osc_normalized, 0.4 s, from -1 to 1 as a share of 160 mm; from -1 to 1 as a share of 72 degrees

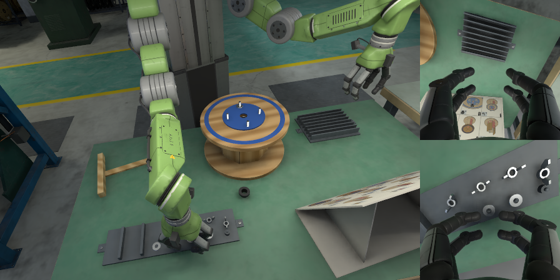R 548 -318 30, 0 0 -100, 60 80 0, 27, tips 18 -21 131, 18 21 131, -18 20 130, -18 -21 131. L 428 364 209, -1 -1 -100, 9 100 -1, 55, tips 18 36 147, 18 -36 147, -18 -36 147, -18 36 147. Base. Camera 841 -327 660, -68 25 -68, 42 90 -9

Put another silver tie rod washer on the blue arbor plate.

[-0.001, 0.002, -0.101, 0.000, 0.000, 0.000, 0.58, 0.000, 0.000, 0.000, 0.000, 0.000, 0.000, 0.000, 0.000, 0.000, 0.000, 0.000, 0.000, 0.000, 0.000, 0.000, 0.000, 0.000, 0.000, 0.12, 0.000, 0.000, 0.000, 0.000, 0.000, 0.000, 0.000, 0.000, 0.000, 0.000, 0.000, 0.000, 0.000, 0.000, 0.000]
